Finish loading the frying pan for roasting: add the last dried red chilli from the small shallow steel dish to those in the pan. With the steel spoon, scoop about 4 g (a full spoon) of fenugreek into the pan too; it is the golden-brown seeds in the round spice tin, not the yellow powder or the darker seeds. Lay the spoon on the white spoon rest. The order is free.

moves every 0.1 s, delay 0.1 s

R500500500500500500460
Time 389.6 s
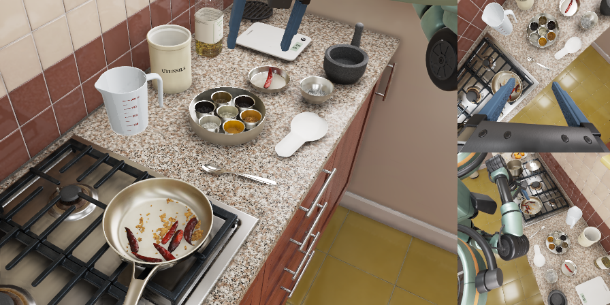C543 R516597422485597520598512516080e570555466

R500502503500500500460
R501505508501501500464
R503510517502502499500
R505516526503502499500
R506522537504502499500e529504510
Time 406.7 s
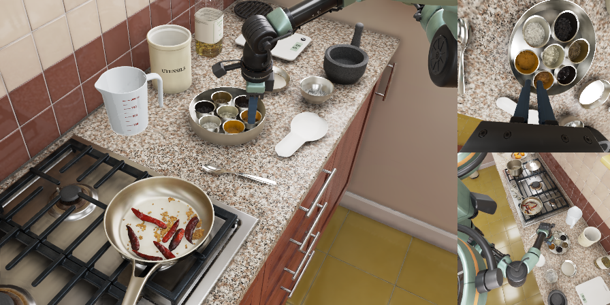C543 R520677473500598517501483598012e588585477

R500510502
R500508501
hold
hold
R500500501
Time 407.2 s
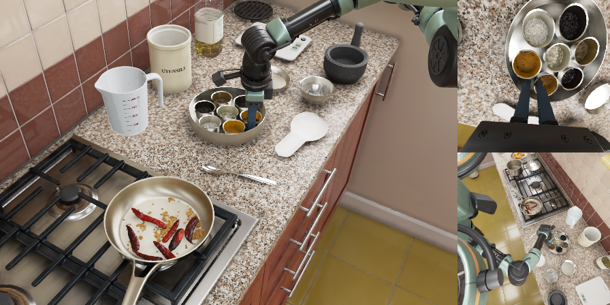C543 R520682473500598517501483598012e587588477

hold
hold
hold
R500500500500500500496
hold
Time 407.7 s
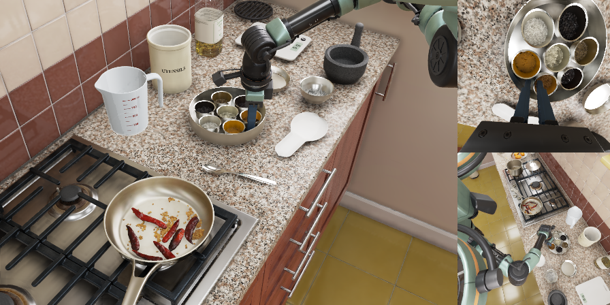C543 R520682473500598517501483598012e587588477

R500500500500500500497
hold
R500500500500500500497
hold
hold
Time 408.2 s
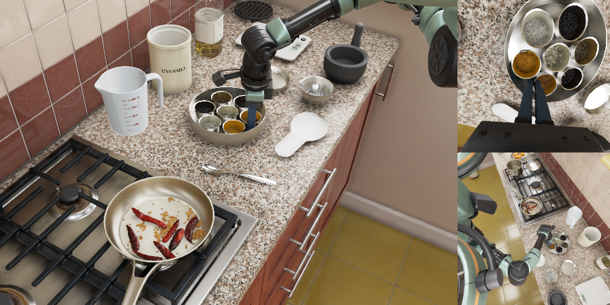C543 R520682473500598517501483598004e587588477

R500500500500500500504
hold
hold
hold
hold
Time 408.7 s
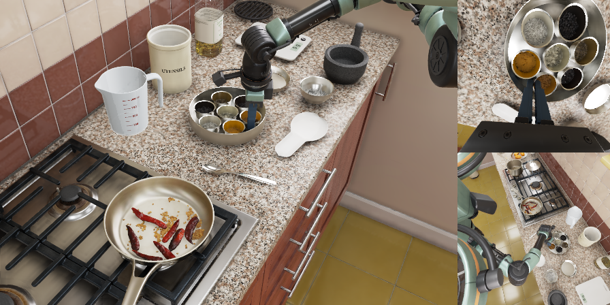C543 R520682473500598517501483598004e587588477

R500494500
R500488500
R499484500498505501500
R498484501496512502500
R497488503493521504500
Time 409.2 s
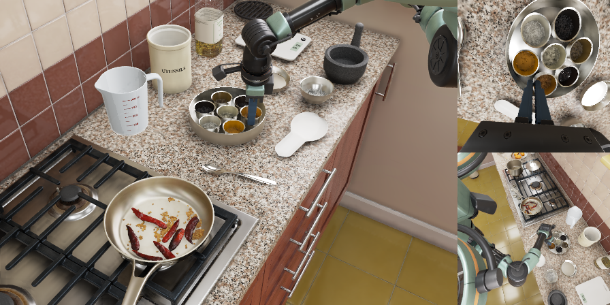C543 R520678473500599516504484599004e588586477

R496493504491528505500
R495495505491531506500
R495495505491532506500
R495494504491532506500
R494494504491531507500
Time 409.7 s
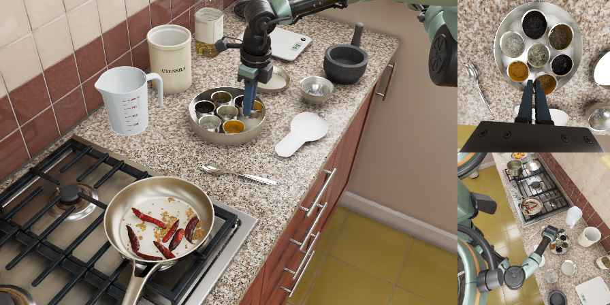C543 R518673475495600502553502584004e593588477

R493495505490530508500
R494495506490530510500
R494495504492528514500
R494496504493526518500
R495497504494524522500e545529486
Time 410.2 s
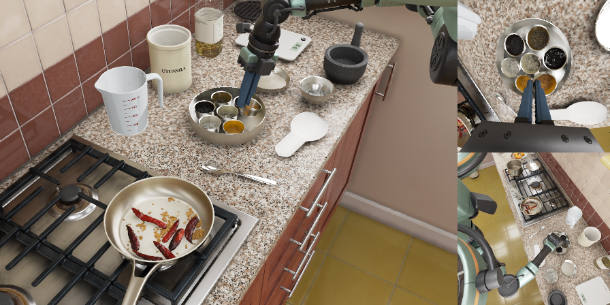C543 R514670478474596492588527539004e605594476

R495497504495523524500e546532481
R496497504496521524500e544535475
R498498504497520524500e538540469
R500502502498517522500
R503506501500514520500
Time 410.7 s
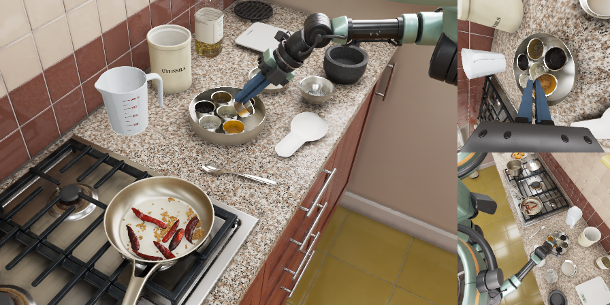C543 R512669481433574504574567499004e628612464

R505508500502511519500
R505509499503509517500
R502508500503506514500
R499507501502503512500
R497506501502501509500
